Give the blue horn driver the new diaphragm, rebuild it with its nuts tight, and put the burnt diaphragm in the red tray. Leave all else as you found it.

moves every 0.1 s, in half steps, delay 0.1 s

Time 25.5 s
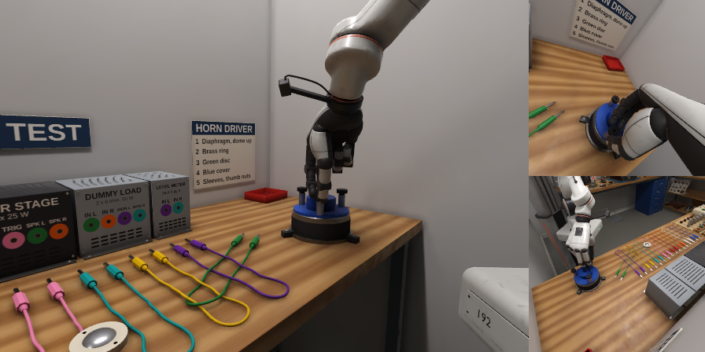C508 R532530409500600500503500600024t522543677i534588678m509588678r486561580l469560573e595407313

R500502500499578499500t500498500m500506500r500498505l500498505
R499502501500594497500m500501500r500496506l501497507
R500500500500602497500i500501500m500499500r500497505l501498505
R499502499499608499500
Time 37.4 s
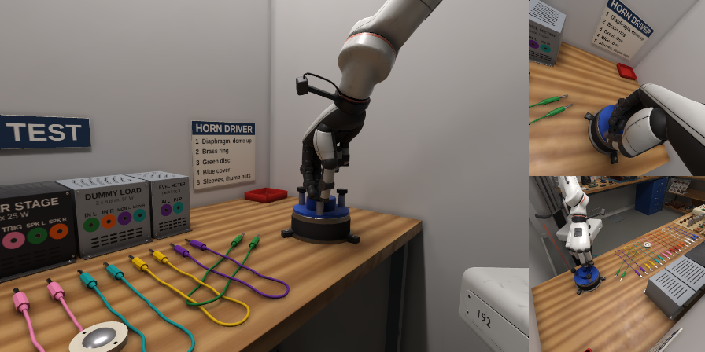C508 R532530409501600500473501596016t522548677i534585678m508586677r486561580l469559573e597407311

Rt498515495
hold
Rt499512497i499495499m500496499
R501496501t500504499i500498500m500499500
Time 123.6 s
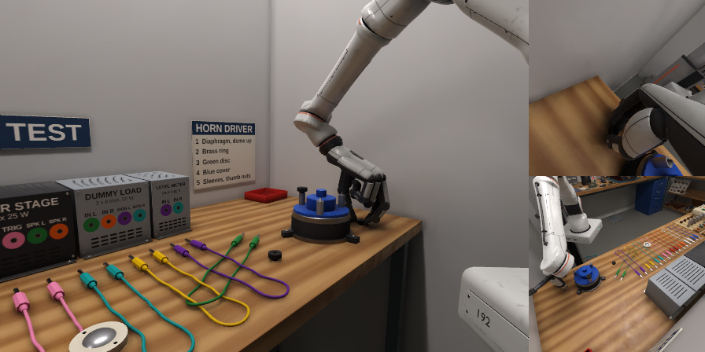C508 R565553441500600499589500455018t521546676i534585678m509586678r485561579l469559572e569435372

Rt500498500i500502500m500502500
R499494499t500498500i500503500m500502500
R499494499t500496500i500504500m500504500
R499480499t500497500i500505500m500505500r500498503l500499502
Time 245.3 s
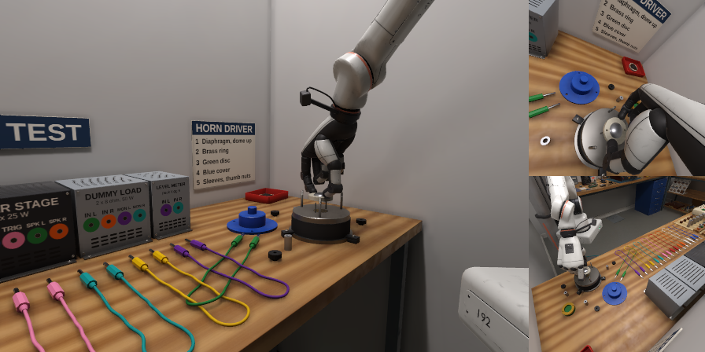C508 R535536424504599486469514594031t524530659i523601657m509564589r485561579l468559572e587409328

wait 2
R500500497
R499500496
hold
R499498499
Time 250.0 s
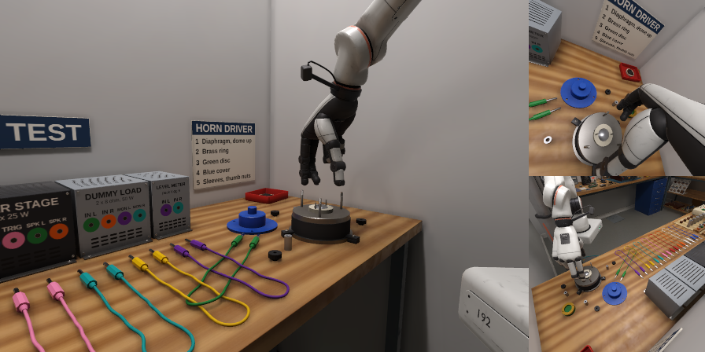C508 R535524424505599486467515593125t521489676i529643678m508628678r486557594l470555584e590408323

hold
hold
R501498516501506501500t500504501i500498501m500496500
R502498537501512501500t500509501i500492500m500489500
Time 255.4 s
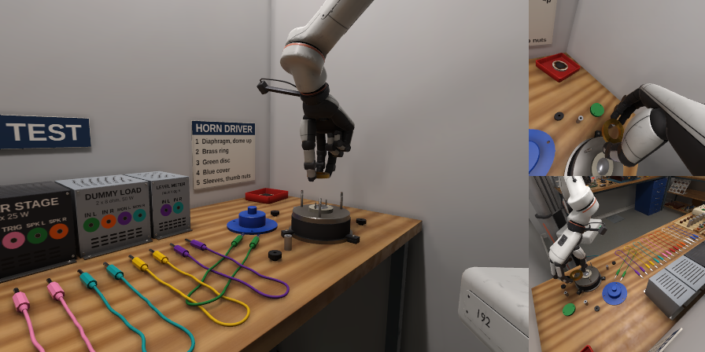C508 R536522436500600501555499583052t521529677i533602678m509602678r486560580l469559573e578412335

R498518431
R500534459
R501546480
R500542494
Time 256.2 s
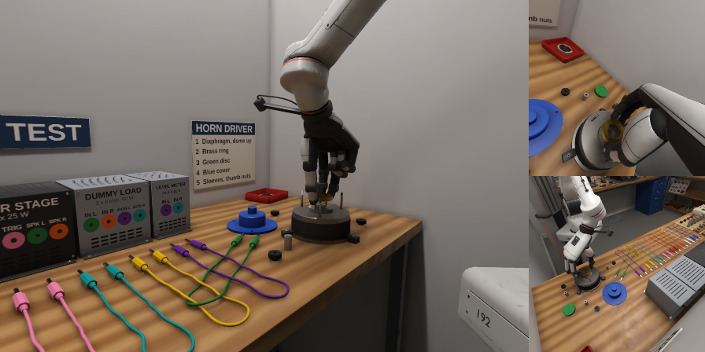C508 R535533423500600500555500583052t521529677i533602678m509602678r486561579l469559572e579411331

hold
R501500499499498501500
R503502500497496500500
R503504500
R500506500
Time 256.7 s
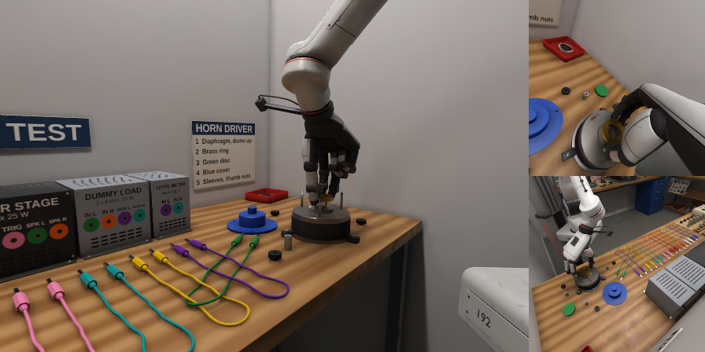C508 R535534423500600499554501584052t521529677i533602678m509602678r486561579l469559572e579411331

R501508499
R501508499
R501504499
hold
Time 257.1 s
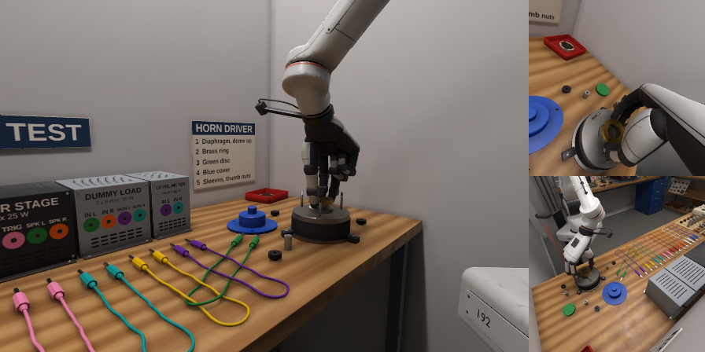C508 R535536423500600499554501584052t521529677i533602678m509602678r486561579l469559572e578411332

hold
R499504499
R499508499
R501508499
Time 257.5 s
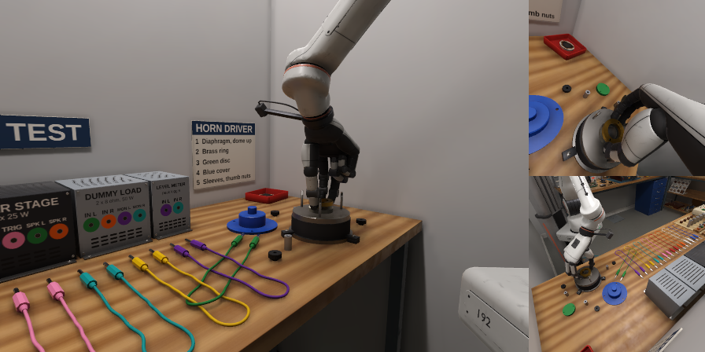C508 R535536423500600499554501584052t522529677i533602678m509602678r486561579l469559572e578411332

R501506499
hold
hold
hold
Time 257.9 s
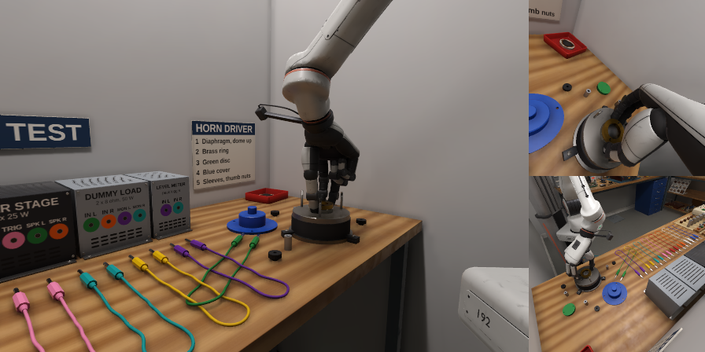C508 R535538423500600499554501584052t522529677i533602678m509602678r486561579l469559572e577412333

R500500500t500505499i500497499m500498499
R500500500500498500500t501500500i500499500m500499500
Rt500499500i500501500m500501500
R501494499t500499500i500502500m500502500
R500476497500502500500t500498500i500503500m500503500
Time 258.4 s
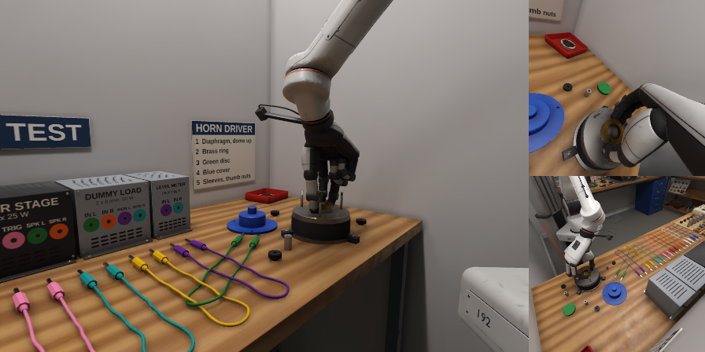C508 R535538423501600499553501585054t522528677i534603678m509603678r486561579l469559572e577412333

R500454497t500497500i500503500m500503500
R500440500t500495500i500506500m500506500r500497504l501498503
R501438507r500496505l501497505
R501450533500498500500t500498500r500499507l501497508
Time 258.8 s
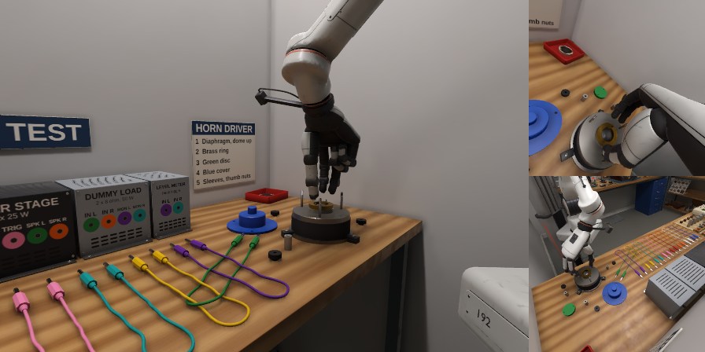C508 R535528423500600499554501584064t522524677i534608678m509609678r486559582l469558574e580410329

R501470559r500499505
R506488591500498500500l500500504
R510500612r500500503l500500503
R517514619501498501500r500500503
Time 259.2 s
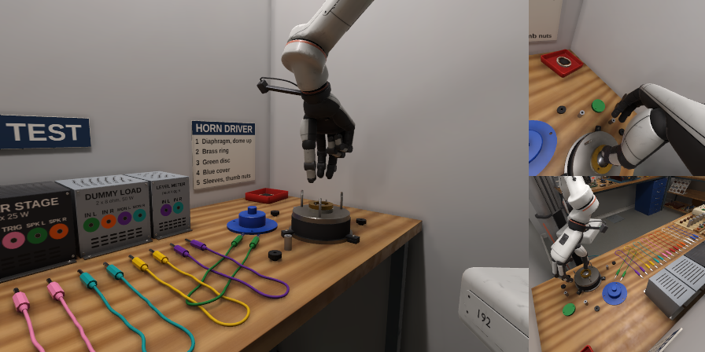C508 R536523438501600498552501585067t521522677i534610678m509610678r486557588l469556581e579411334

R520528614503496500500r500500503l501500502
R521548601r500500503l501500502
R519564578506498500500r500500503
R514572550
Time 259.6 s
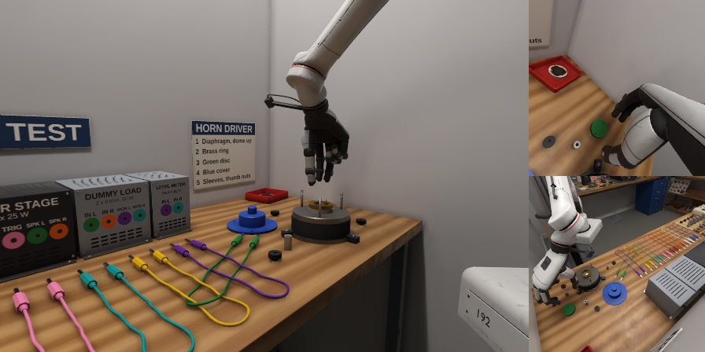C508 R540530462501600497551502586067t522522677i534610678m509610678r486558592l470556584e573419350

R508568526504498502500
R501552507
R501536499
R502518496
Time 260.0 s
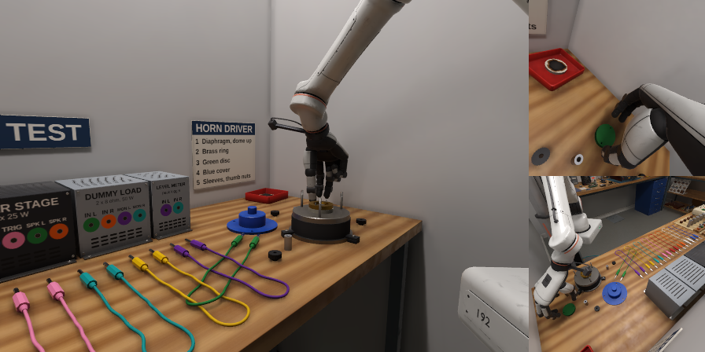C508 R541543468500600498550501587067t522522677i534610678m509610678r486557594l470556585e570425360

hold
hold
hold
R500512500501504501500
R501526499500506500500
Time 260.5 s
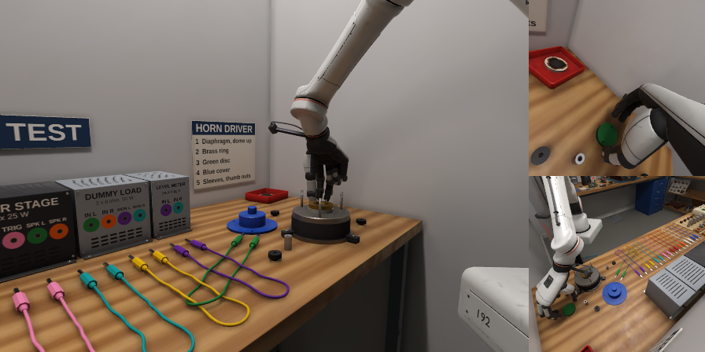C508 R541545468500600499550500587067t522522677i534610678m509610678r486557594l470556585e570425360

R501532499
R501526499
R501518499
R502514496
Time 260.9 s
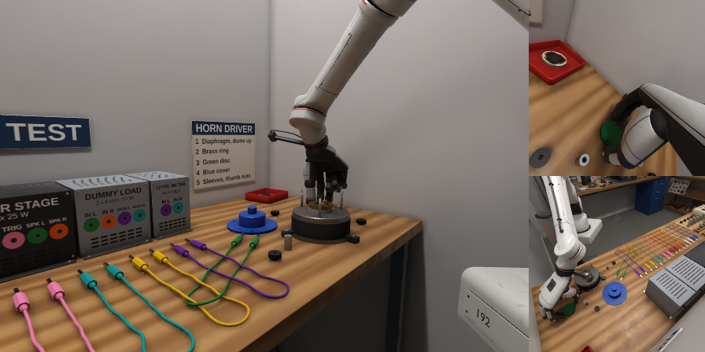C508 R541551468500600499552501585067t522522677i534610678m509610678r486557594l470556585e568428363

R500508497
hold
hold
R500500497t500506500i500495500m500494500
R500498497500500500500t500511500i500490500m500489500
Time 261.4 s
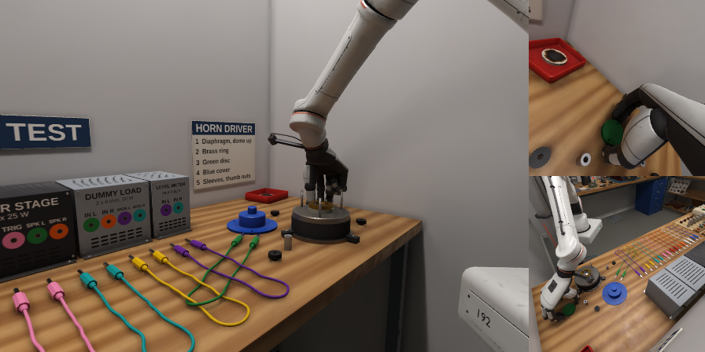C508 R542553468500600500552500585067t521522677i534610678m509610678r486557594l470556585e568428364

Rt500504500i500498500m500499500r500500499l500500499
Rt500508498i500496499m500497499r499500496l500500497
Rt500510498i500496499m500496498l501500496
Rt500510499r500500496l501501496
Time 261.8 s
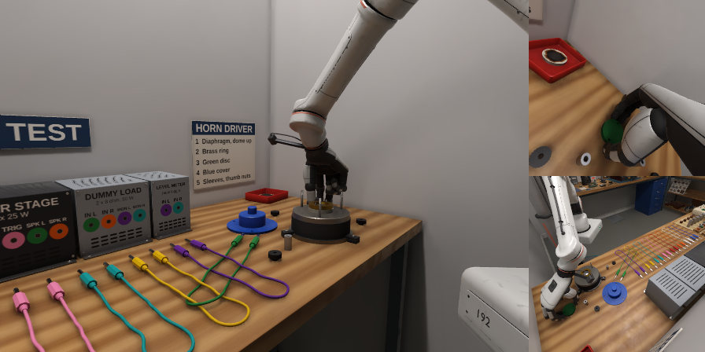C508 R541553468500600500552500585055t522529677i534605678m509605678r486557592l470556584e568428363

Rt501508499r500500496l501501496
Rt501509499i499495500r500501496
Rm500495499r500501496l501501497
Rr500501496l500501497
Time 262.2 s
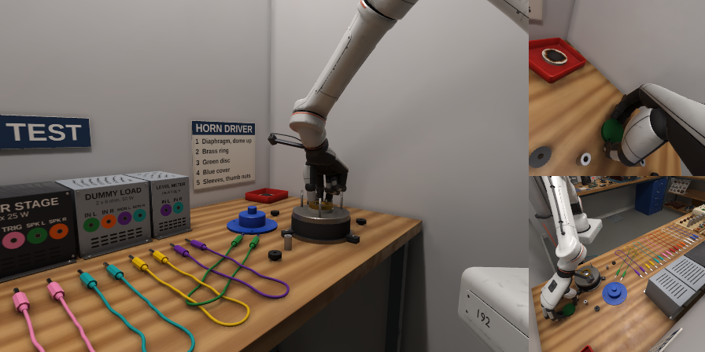C508 R542553468500600500552500585052t521531677i534603678m509604677r486557587l470557578e568428363

R501488499
R501476499r500501496l500501497
R500452497
R499434493500502500500r499501497l500501497
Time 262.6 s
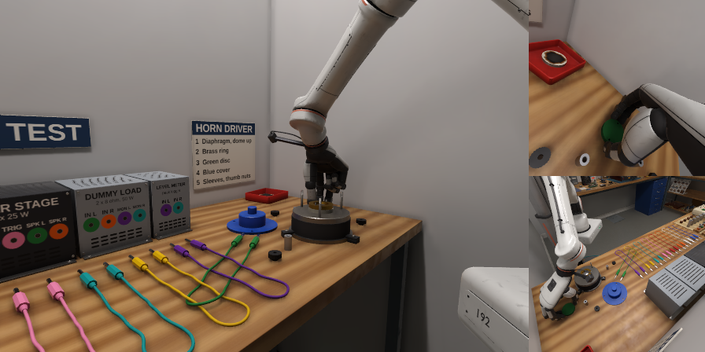C508 R542550468500600500552500585052t521531677i534603678m509604677r486558582l469558575e569427362

R493414481
R491410464r499502499
R487418443
R484432422500502500500
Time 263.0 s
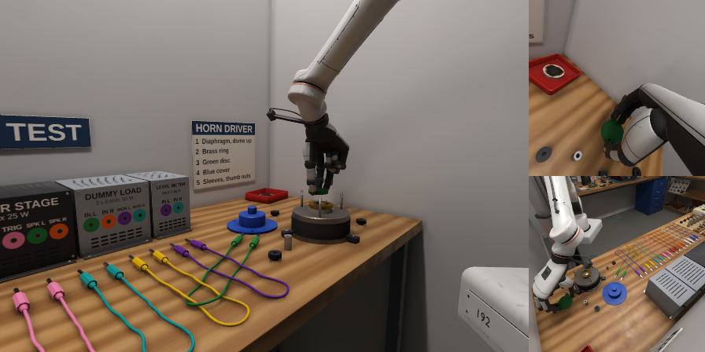C508 R540534464500600500553500585052t521531677i534603678m509604677r486559579l469559572e572421354

R481454408
R483470400497502500500
R489486401496502498500
R490494399497502500500
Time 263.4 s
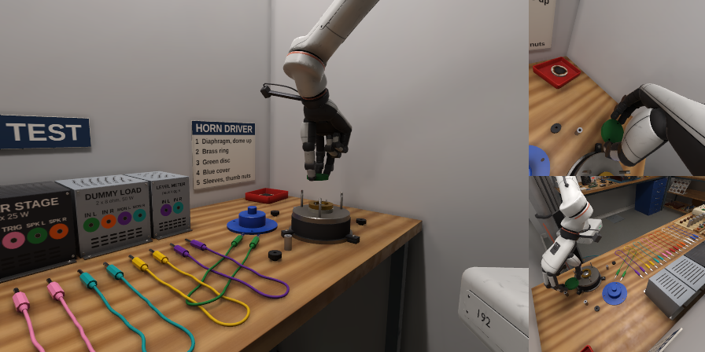C508 R537523448500600501554499584052t521531677i534603678m509603677r485560580l469559572e577413339

R495504411497502500500
R498514425
R500528450
R501538472
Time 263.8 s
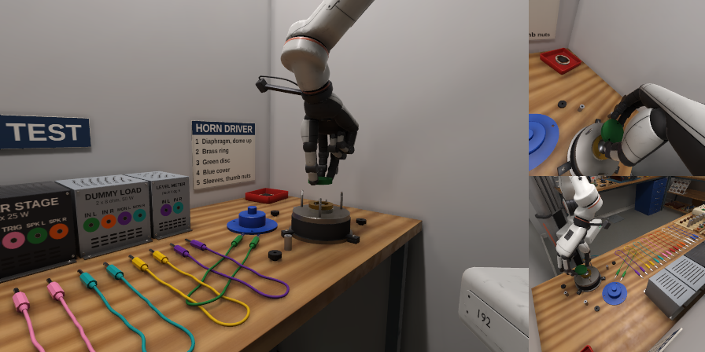C508 R535523427500600501555499584052t521531677i534603678m509603677r485560580l469559572e581410329

R500538489
R500530494
R501516499
R501504499
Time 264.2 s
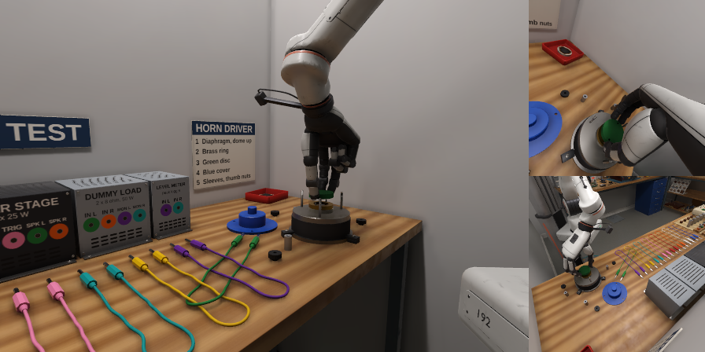C508 R535531423500600500555500584052t521531677i534603678m509603677r485561580l469559572e580410330

hold
hold
R501500499501498501500
R501502499501496504500
R501504499
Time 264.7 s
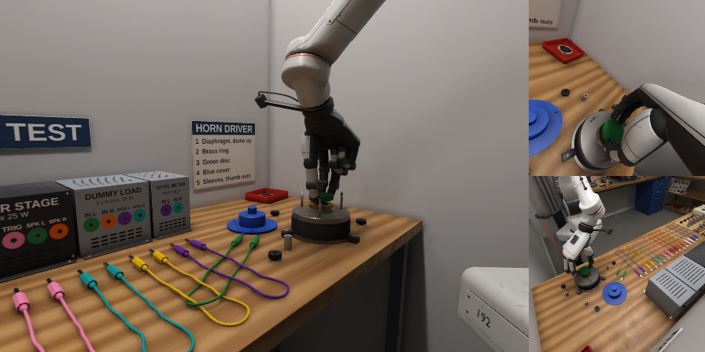C508 R535532423500600500554500584052t521531677i534603678m509603677r485561580l469559572e580410330

R501506499
R500510500
R500510500
hold
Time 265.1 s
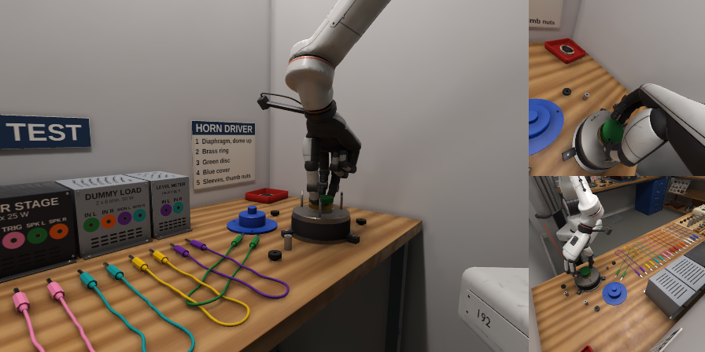C508 R535534423498600500553501585052t521531677i534603678m509603677r485561580l469559572e580410330

R501498499501500501500
hold
hold
Rt501507499i500497499m500497500
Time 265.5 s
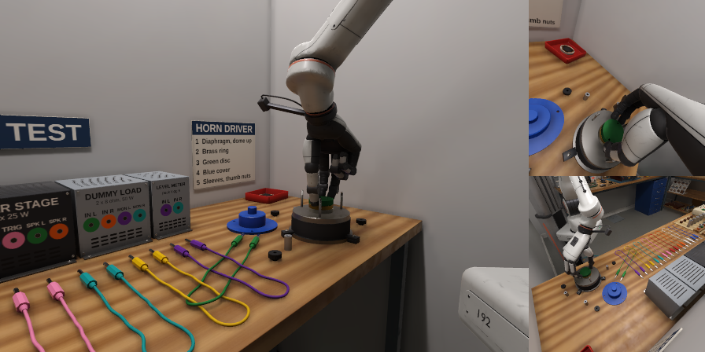C508 R535534423498600501553501585052t521531677i534603678m509603677r485561580l469559572e580410330

Rt500502500i500499500m500499500
Rt500499500i500501500m500501500
R500496500t500499500i500501500
R499478499t500498500i500502500m500502500
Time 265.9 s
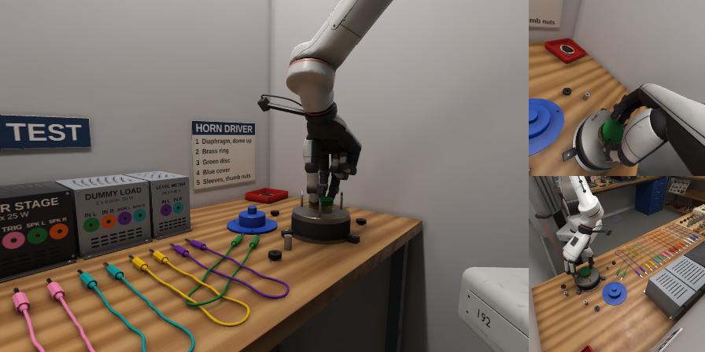C508 R535534423498600500553501585053t521529677i534604678m509604678r485561580l469559572e580410330

R499458499t500498500i500503500m500503500
R491450503500498500500t500494500i500506500m500506500r500499502l501498503
R477454511500496500500t500490500i500510500m500510500r500499505l500498505
R444470523499492499500m500507500r501496507l501496506
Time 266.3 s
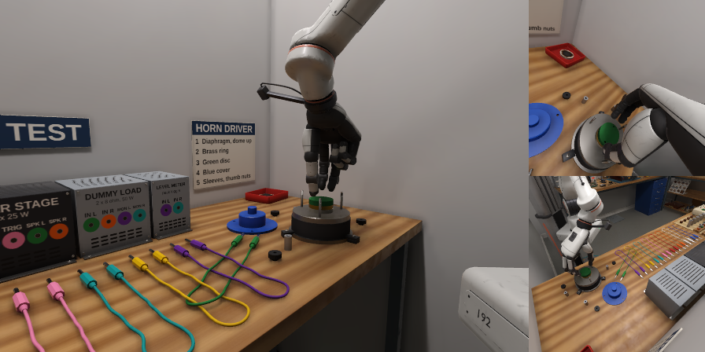C508 R535528423498600501553501585058t521527677i534606678m509607678r485560580l469559572e582409327

R414482532499488499500i500504500r500498509l501498507
R393494535500484497500l501500505
R386500534500482497500r500501505l501501504
R390512527500482500500r500500503
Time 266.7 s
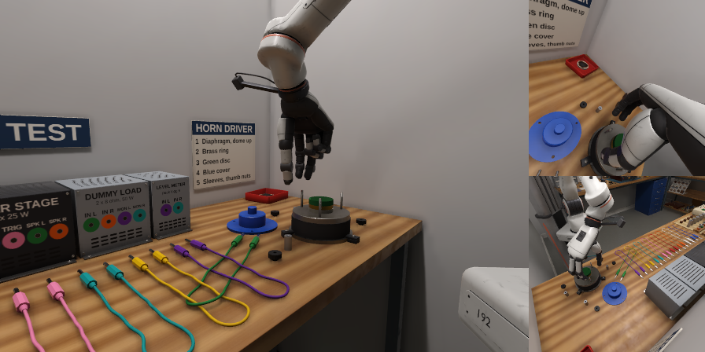C508 R517522429499600500546500589076t521518677i534615678m509615678r486557590l469555581e574412334

R396524521501482501500l501500502
R425538514501486501500r500500501
R449546507501490501500r500500501
R474544502
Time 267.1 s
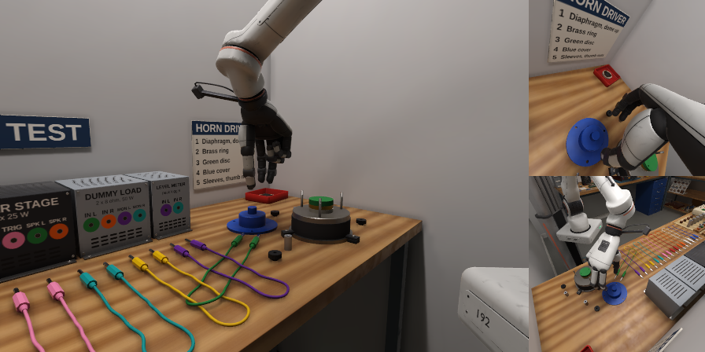C508 R498526434501600499535500594076t521518677i534615678m509615678r486557593l470556584e560420342

R494534500
R503516500
hold
R501498499501498501500
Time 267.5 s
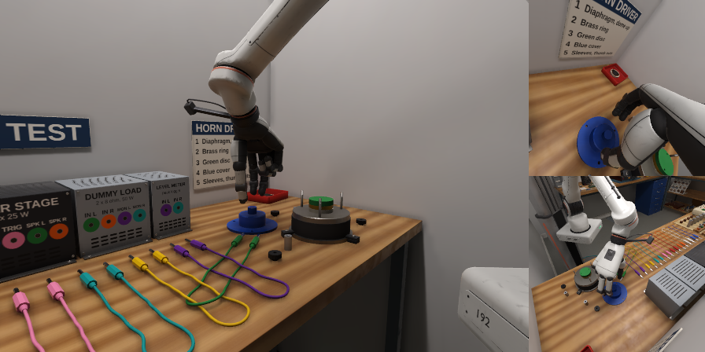C508 R492535435501600500533500595076t521518677i534615678m509615678r486557594l470556584e557423345

hold
hold
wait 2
R504498499
hold
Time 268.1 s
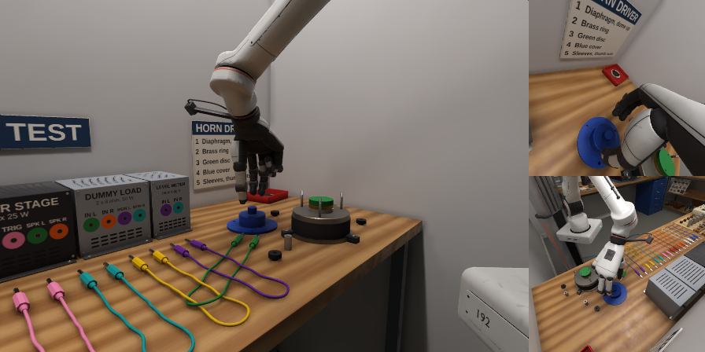C508 R492535435500600500532500595076t521518677i534615678m509615678r486557594l470556584e557422344

hold
hold
R503512497
R504528499500498500500
R504540499
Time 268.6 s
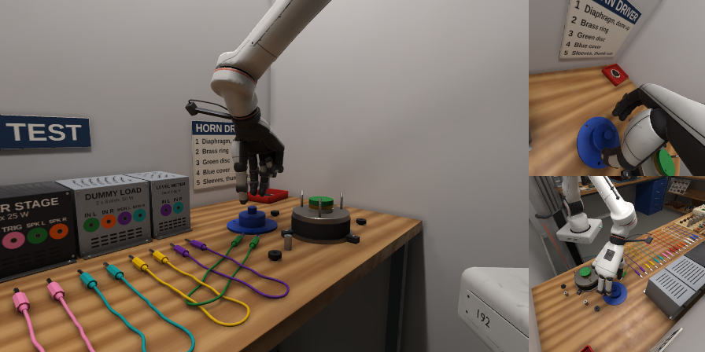C508 R493535435500600500532500595076t521518677i534615678m509615678r486557594l470556584e557423345

R504542499
R501540499
R501536499
R501526499
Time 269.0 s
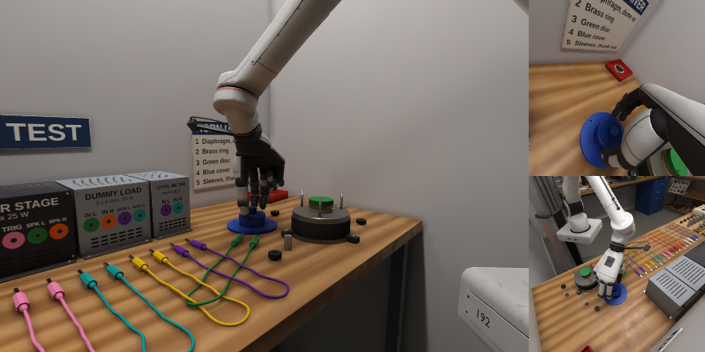C508 R493545435501600500531500595076t521518677i534615678m509615678r486557594l470556584e554425347

R501514499
R501506499
hold
hold
